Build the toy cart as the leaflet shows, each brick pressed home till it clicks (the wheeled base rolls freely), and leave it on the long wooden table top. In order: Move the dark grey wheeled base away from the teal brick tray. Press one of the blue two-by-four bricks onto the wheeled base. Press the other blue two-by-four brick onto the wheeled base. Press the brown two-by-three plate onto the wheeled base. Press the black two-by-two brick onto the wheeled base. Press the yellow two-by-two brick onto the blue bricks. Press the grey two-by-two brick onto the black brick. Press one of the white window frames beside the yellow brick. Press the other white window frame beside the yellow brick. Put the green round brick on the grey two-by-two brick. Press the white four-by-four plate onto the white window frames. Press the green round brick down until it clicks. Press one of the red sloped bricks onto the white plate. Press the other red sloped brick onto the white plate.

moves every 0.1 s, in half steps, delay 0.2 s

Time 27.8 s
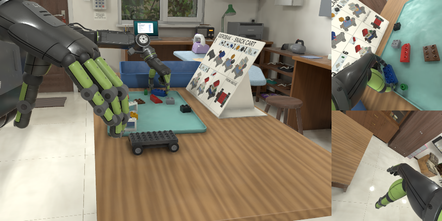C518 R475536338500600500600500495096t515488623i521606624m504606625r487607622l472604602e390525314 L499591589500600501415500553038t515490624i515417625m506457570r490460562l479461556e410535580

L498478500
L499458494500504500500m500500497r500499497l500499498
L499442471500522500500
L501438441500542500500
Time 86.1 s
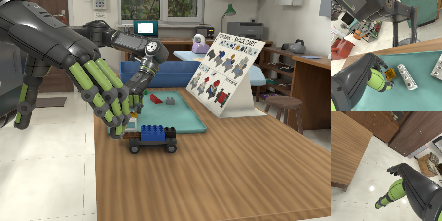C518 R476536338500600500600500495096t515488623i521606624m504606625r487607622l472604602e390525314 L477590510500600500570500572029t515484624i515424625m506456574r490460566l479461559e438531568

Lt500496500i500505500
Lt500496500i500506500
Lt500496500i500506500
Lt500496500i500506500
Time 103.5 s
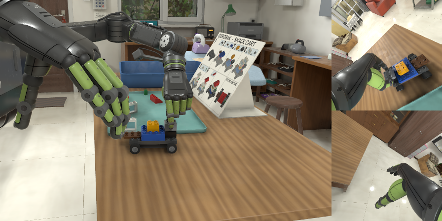C518 R476536338500600500600500495096t515488623i521606624m504606625r487607622l472604602e390525314 L509579457500600501491499600016t515477624i515436625m507455563r490457556l478458551e463523539

L500508502t504461484i507536482
L498510502t504460483i506537481
L498514502r500500499
L498516502t506461483
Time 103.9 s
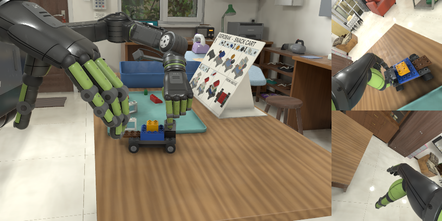C518 R476536338500600500600500495096t515488623i521606624m504606625r487607622l472604602e390525314 L509579457500600501491499600015t515476624i517436625m507455563r490457557l478458551e463523539

L498518502
hold
hold
hold
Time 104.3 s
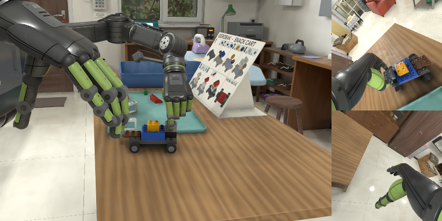C518 R475536338500600500600500495096t515488623i521606624m504606625r487607622l472604602e390525314 L509580456501600501491499600015t514476624i516436625m507455563r490457556l478458551e463524539

hold
L497508504t504479494i503520493
L497504504t500499500i500501500
L500500502t500502500i500498500
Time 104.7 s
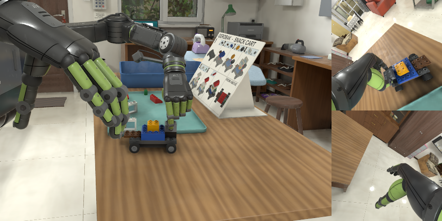C518 R475536338500600500600500495096t515488623i521606624m504606625r487607622l472604602e390525314 L509580457501600501491499600015t514476624i516436625m507455563r490457556l478458551e463524539

Lt500504500i500496500
L498498502t501508500i500489500m500501503r500501502l500501501
L498494502t501521500i500476500m500500506r500503503l501502505
L497476504i500477500m500502507r500502506l500501503
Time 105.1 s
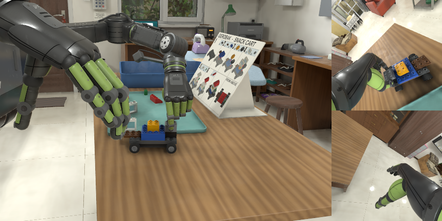C518 R476536338500600500600500495096t515488623i521606624m504606625r487607622l472604602e390525314 L509580456500600501492499600023t514481624i516431625m507456564r490457556l478458551e463524539

L497458504500504500500t501512500i500486500m500500506r500501504l501502503
L490448508500526500500m499500505l501502503
L481448515500548500500i499499500r500500502e507490485
L468462527500560500500t500499500m500500502r500500502l500500502e504494491
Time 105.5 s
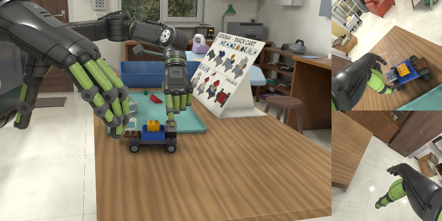C518 R476536338500600500600500495096t515488623i521606624m504606625r487607622l472604602e390525314 L508574457500600501496499600051t515499624i516409626m507457571r490460561l478460555e463522539

L457478535500562500500t500499500m500500501r500500502l500500502
L450488539500562502500r500500502
L447492543500564502500r500500502l500500501
L447494543500564500500r500500502l500499501e499504504
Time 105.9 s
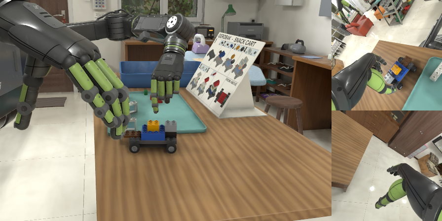C518 R476536338500600500600500495096t515488623i521606624m504606625r487607622l472604602e390525314 L501567463501600501539499592051t515498624i515408626m506457574r490460564l479462558e463521538

L447498541500564500500e500498502
L450508539502564500500e500502500
L450518539502564502500e500508500
L452526538502562502500
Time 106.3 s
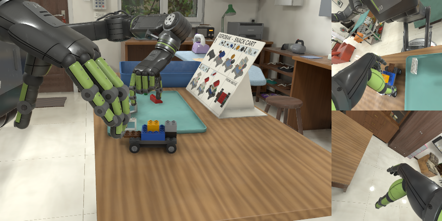C518 R476536338500600500600500495096t515488623i521606624m504606625r487607622l472604602e390525314 L490566471501600500578500563051t515498624i515408626m506457574r490460566l479461560e463522540

L454532538502562500500
L459532535500556500500
L464530530500548500500
L471526523500528500500
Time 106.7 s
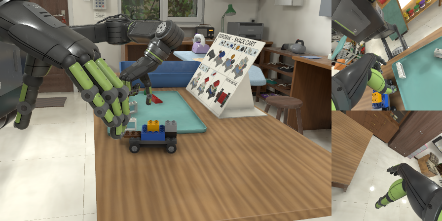C518 R476536338500600500600500495096t515488623i521606624m504606625r487607622l472604602e390525314 L480572479500600500598500520051t515498624i515408626m506457574r490460566l479461560e463525541

L479522516
L488512510e497500506
L497502504502500500500
hold
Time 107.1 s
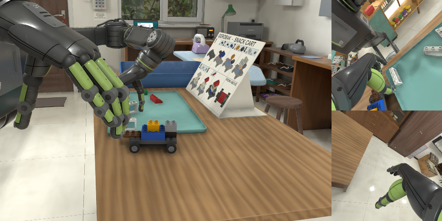C518 R476536338500600500600500495096t515488623i521606624m504606625r487607622l472604602e390525314 L475578484500600499600500503051t515498624i515408626m506457574r490460566l479461560e461529543

L498500502
hold
hold
hold
